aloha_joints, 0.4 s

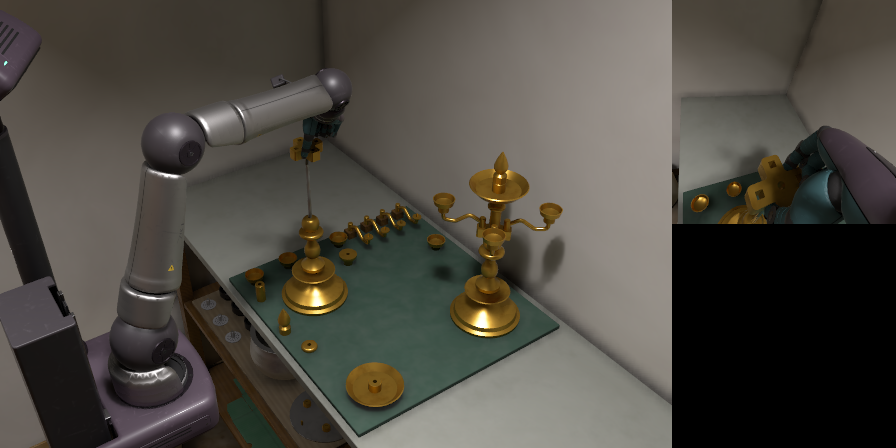R joints -16 21 -4 74 39 66 -41, 543 244 429, -23 20 -95, 66 75 0, 21, tips 15 22 124, 14 70 125, 7 45 63, -10 43 56, -22 42 51. Torso joints 772. Base. Camera -157 -1001 1258, 42 69 -59, 84 -54 -3
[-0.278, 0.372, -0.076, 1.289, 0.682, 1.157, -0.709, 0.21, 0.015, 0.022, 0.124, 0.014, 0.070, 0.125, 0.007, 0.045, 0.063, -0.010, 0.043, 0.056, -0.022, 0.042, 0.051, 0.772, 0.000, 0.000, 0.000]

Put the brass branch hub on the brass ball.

[-0.275, 0.360, -0.071, 1.346, 0.695, 1.101, -0.744, 0.06, 0.017, 0.042, 0.119, 0.017, 0.050, 0.119, 0.007, 0.045, 0.063, -0.010, 0.043, 0.056, -0.022, 0.042, 0.051, 0.772, 0.000, 0.000, 0.000]
